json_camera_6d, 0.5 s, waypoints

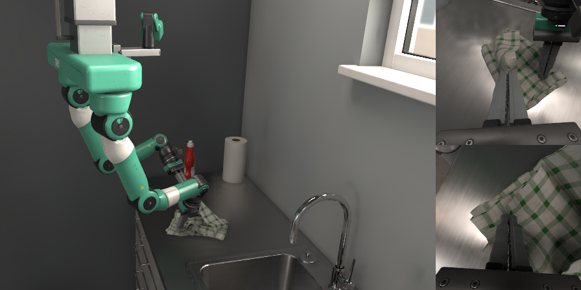R -151 324 1805, -33 72 61, 78 -16 61, 2. L -121 192 1856, 52 84 -18, -64 24 -73, 2. Base. Camera 927, 6 -94 -33
{"right": {"position": [-0.151, 0.324, 1.805], "rotation": [-0.537, -0.673, 0.509, 0.777, -0.158, 0.610], "gripper": 0.002}, "left": {"position": [-0.121, 0.192, 1.856], "rotation": [0.565, -0.494, -0.661, -0.642, 0.240, -0.728], "gripper": 0.002}, "base": [0.000, 0.000, 0.000]}

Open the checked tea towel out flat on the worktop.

{"right": {"position": [-0.151, 0.317, 1.803], "rotation": [-0.537, -0.671, 0.511, 0.778, -0.161, 0.608], "gripper": 0.001}, "left": {"position": [-0.121, 0.192, 1.856], "rotation": [0.565, -0.495, -0.660, -0.641, 0.240, -0.729], "gripper": 0.000}, "base": [0.000, 0.000, 0.000]}
